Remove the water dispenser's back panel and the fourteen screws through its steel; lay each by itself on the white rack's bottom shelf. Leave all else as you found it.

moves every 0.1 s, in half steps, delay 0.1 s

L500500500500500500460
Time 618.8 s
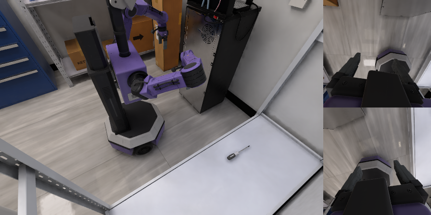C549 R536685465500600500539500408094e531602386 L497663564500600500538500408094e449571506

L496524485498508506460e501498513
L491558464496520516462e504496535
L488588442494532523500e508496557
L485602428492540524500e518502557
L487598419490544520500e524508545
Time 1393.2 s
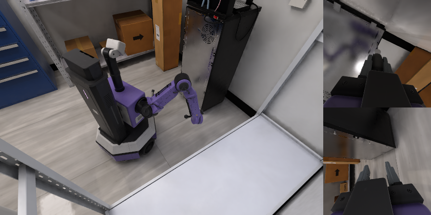C549 R570755465523550583539574445047e526649429 L504799560586504551449516585029e383757535

L502500501620506569500e498500499
R500500500 L500500500620506569500
L500500500620506569500e499500502
L500498500620506569500
L502498501622506570500e500498500
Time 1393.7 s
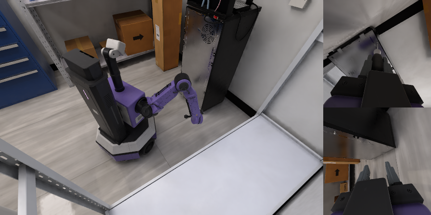C549 R570755465523550583539574445047e526649430 L504799560586505551467429562029e383756535

L502498501622506570500
L500498500620506569500e500498500
L500498500620506569500
L500498500620506569500e500500500
L500498500622506570500
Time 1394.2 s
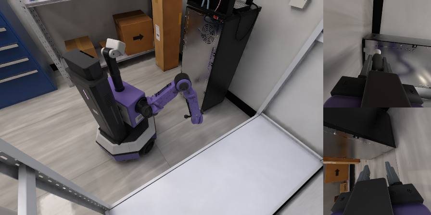C549 R570755465523550583539574445047e526649429 L504799560586505551514402487029e383756536

L500500500622506570500e500500500
L502498501622506570500
L502500501620506569500e502498501
L500498500620506569500
L500500500620506569500e500498500
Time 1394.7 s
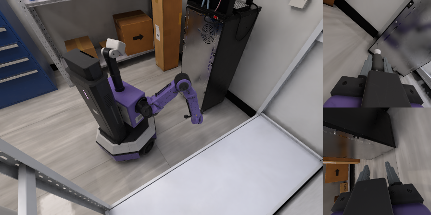C549 R570755465523550583539574445047e526649429 L504799560586506551547450427029e383755536

L500498500620506569500
L499498502620506569500e500498500
L500498500622506570500
L502498501617506567500e502498501
L503498502596506555500
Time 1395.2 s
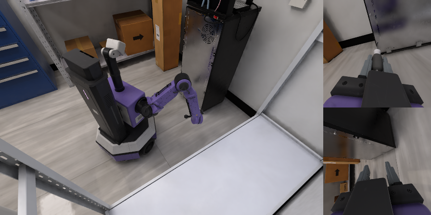C549 R570755465523550583539574445047e526649429 L504799560586505552542550425029e384755537

L506498505570504540500
L506498505540502524500
hold
L503500502508500503500
hold
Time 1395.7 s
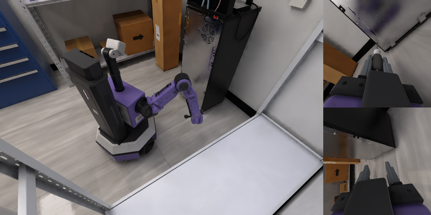C549 R570755465523550583539574445047e526649430 L504799560586505551525583450029e384754537

hold
L503498502
L503498502494500495500
L505498504465498480500e501502496
L506498505435496460500
L508498503408494446500
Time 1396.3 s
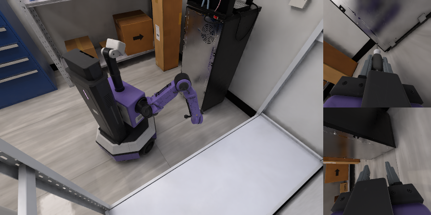C549 R570754465523550583539574445047e526649430 L504799560586505551527581447029e384755537

L508498503395494437500e504504495
L506498505389494435500e501504496
L506498505387494434500e501504496
L506498505387494434500e502502497
L506498505387494434500e502500497
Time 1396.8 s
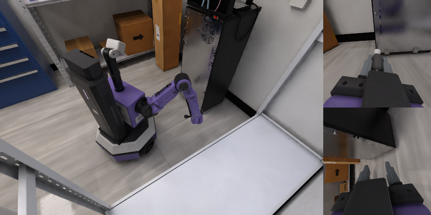C549 R570755465523550583539574445047e526649430 L504800560586505551549525416029e384755536

L506498505387494434500e504502495
L506498505394494438500e505500496
L506498505422494454500e504500498
Le506500499
L506498505479498488500
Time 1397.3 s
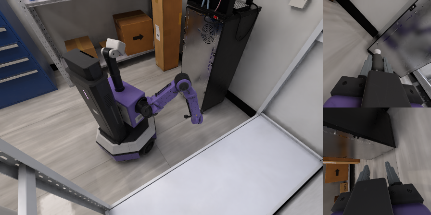C549 R570754465523550583539574445047e527649429 L504800560586505551543439433030e383756536

hold
hold
hold
R500500500500500500476 L500498500
L491498496
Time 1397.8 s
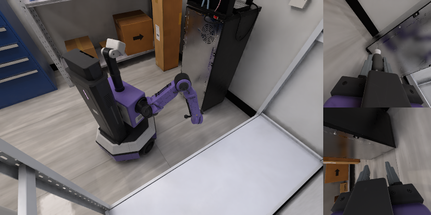C549 R570755465523550583539574445047e526649429 L504800560586505551540432439030e384756536

L472498485
L454500474506500502500
L459500478538502522500e461502499
L478498486577504543500e478502499
R499500502 L492500497606506562500e493500500
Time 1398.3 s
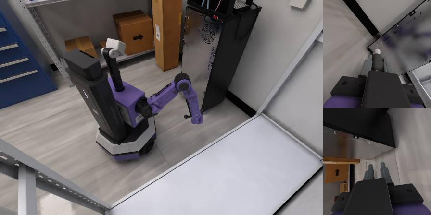C549 R570755465523550583539574445023e526649429 L498799557586506551544440433029e379756536

R500500500 L494498498614506565500e496500502
L462494488585504549500
L426486476551500529500
L400466492521492512500e404482510
L391446518508486503500e398472515
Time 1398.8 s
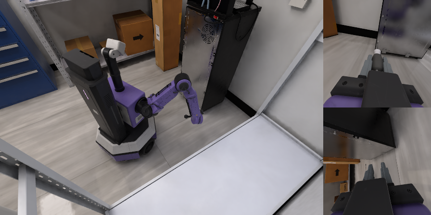C549 R570755465523550583539574445023e526649429 L491798555585506552552503414029e373755537

L392428543504482498500e398460518
R501506506 L393422556502480497500e403452522
R510534527 L395418560504480495500e407444519
R523568554499502502500 L394418562502480497500e411438517
R532596575 L394418562502480497500e413432514
